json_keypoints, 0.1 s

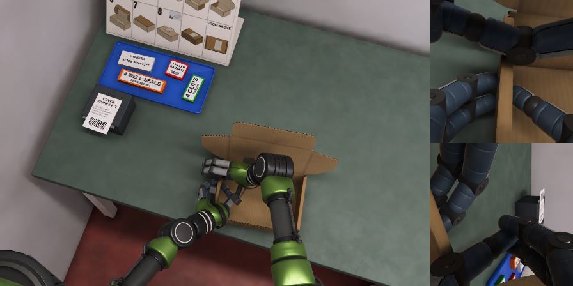R 514 130 954, -2 89 -45, -2 45 89, 0, tips 0 5 142, 12 6 147, -12 7 147. L 491 90 901, 78 9 -61, 11 -99 0, 8, tips 0 14 144, 12 -11 146, -12 -11 145. Base. Camera 140 -11 2218, 34 11 -94, 30 -95 0
{"right": {"points": [516.0, 22.5, 1007.6, 514.2, 125.5, 945.1, 513.9, 134.4, 963.0], "thumb": [0.0, 5.5, 142.4], "index": [11.5, 6.0, 147.3], "middle": [-11.5, 6.9, 147.4]}, "left": {"points": [396.8, 79.5, 974.8, 492.6, 76.0, 901.2, 489.4, 104.1, 901.1], "thumb": [0.0, 14.4, 144.1], "index": [11.5, -10.9, 145.6], "middle": [-11.5, -11.3, 144.9]}, "base": [0.0, 0.0, 0.000]}

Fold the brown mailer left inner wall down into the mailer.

{"right": {"points": [515.0, 21.0, 989.1, 511.2, 126.7, 931.6, 510.9, 134.8, 949.9], "thumb": [0.0, -5.2, 145.7], "index": [11.5, 3.6, 146.5], "middle": [-11.5, 4.1, 146.5]}, "left": {"points": [400.7, 80.9, 972.9, 496.1, 78.0, 899.0, 493.1, 104.6, 899.0], "thumb": [0.0, 14.1, 143.9], "index": [11.5, -9.1, 144.8], "middle": [-11.5, -10.6, 145.1]}, "base": [-0.1, 0.1, 0.001]}
